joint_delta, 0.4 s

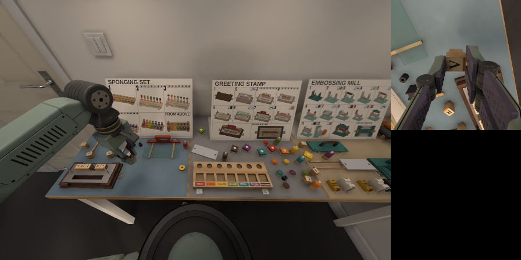R joints -106 103 72 124 68 97 89, 503 242 131, 0 -1 -100, -93 36 0, 23. Torso joints 609. Base. Head 0 46. Camera 236 0 540, 70 0 -72, 0 -100 0

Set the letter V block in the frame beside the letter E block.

R482493547335556519553495 B500500500
